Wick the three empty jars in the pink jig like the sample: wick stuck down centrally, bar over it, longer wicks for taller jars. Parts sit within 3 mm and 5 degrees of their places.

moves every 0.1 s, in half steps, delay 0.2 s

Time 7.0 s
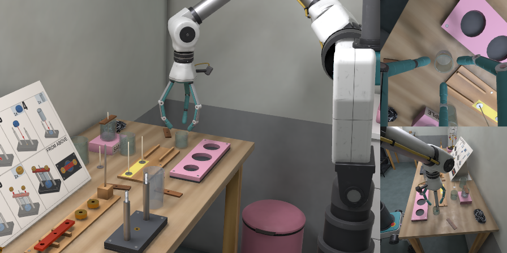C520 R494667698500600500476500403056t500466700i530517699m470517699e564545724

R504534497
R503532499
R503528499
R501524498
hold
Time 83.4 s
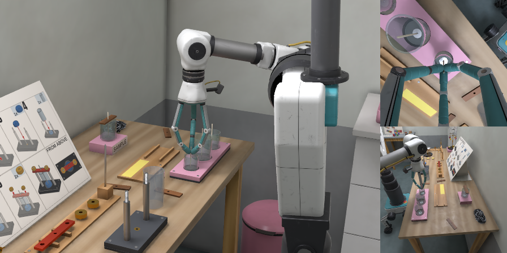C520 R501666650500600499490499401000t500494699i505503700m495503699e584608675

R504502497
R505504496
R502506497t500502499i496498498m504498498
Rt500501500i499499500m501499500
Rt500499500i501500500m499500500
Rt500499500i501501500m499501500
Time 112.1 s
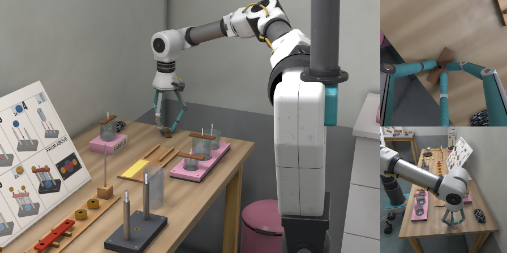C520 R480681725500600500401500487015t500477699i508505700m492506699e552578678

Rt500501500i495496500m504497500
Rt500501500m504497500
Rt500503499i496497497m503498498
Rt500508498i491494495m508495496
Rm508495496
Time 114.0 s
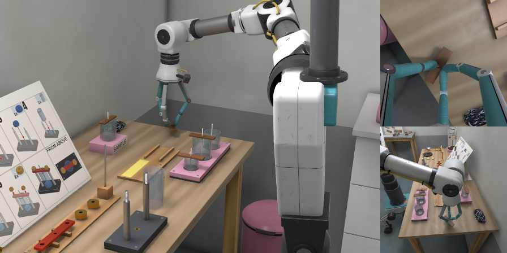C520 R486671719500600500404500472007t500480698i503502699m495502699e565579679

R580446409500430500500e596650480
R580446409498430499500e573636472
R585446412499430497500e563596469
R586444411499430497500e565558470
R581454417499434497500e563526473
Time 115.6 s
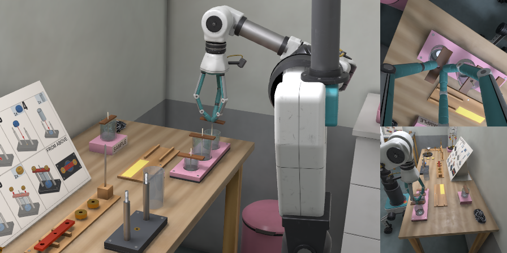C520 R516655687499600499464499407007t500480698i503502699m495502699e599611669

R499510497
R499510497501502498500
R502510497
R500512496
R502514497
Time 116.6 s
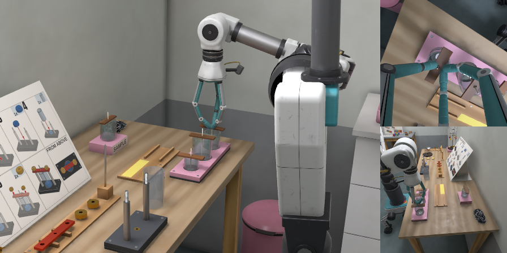C520 R516662686503600500463501407007t500480698i503502699m495502699e599611669

hold
hold
Rt500508498i487492494
R501496498t500505499i495496496m505497497
Rt500498500i509505499m492505499
Rt500494501i518510500m483510500
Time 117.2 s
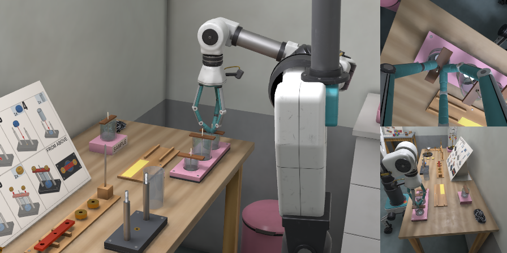C520 R516664686503600500463501407007t500480698i503502699m495502699e600611669

Rt500493501i518510501m483510501
Rt500493502
hold
Rt500499500
Rt500501500
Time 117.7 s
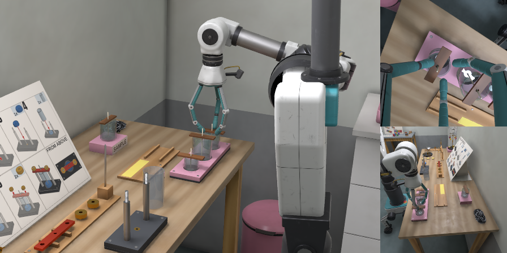C520 R516664686503600500463501407040t500473700i523513699m478513699e599611669

hold
R502492497t500501500
R502484497
R502464497
R501442498
R501422498t500495500i505503501m495503501
R502410497
R502406497i504502500e481468514
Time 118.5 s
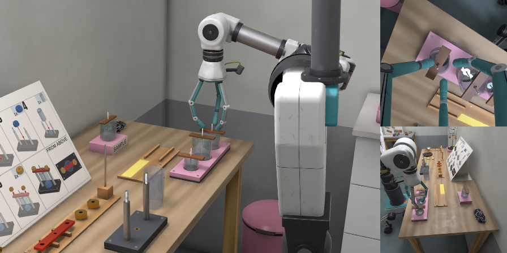C520 R516658686503600500463501407040t500473700i523513699m477513699e598610670

R502408497m499501500e485452515
R502422497e491448511
R500440496e498452508
R499462497e500468504
hold
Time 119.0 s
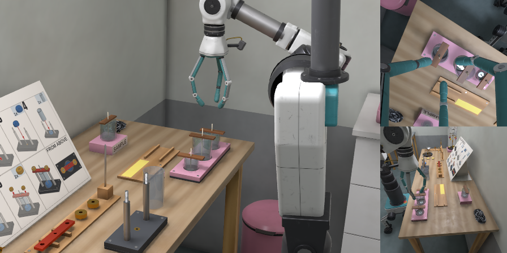C520 R516640686503600500463501407050t500469700i527515699m473516700e595601672

hold
hold
hold
hold
hold
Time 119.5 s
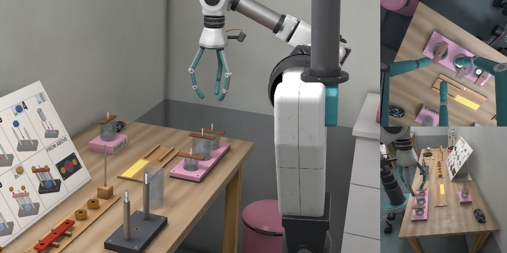C520 R516637687503600500463501407050t500469700i527515699m473516700e595599673

hold
hold
hold
hold
hold
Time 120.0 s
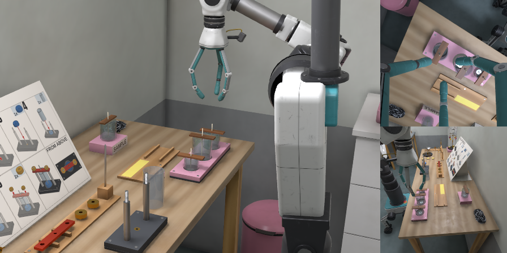C520 R516637687503600500463501407050t500469700i527515699m473516700e595599673

done
